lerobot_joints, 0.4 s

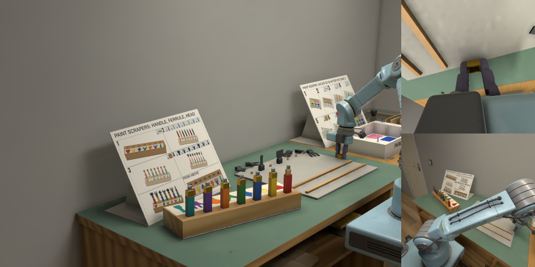R joints 61 52 36 91 -46 58 -114, 501 -342 874, 1 9 -100, 99 -12 0, 20. Torso joints 519. Base. Camera -519 1579 1526, 66 -70 -26, -73 -69 0
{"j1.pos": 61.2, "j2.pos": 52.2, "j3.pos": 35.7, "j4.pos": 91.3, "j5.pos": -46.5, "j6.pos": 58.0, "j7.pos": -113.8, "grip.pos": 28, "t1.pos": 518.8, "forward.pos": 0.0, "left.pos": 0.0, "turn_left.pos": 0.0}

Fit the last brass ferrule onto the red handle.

{"j1.pos": 61.5, "j2.pos": 48.0, "j3.pos": 37.2, "j4.pos": 94.1, "j5.pos": -45.2, "j6.pos": 59.4, "j7.pos": -114.1, "grip.pos": 0, "t1.pos": 518.8, "forward.pos": 0.1, "left.pos": 0.2, "turn_left.pos": 0.0}
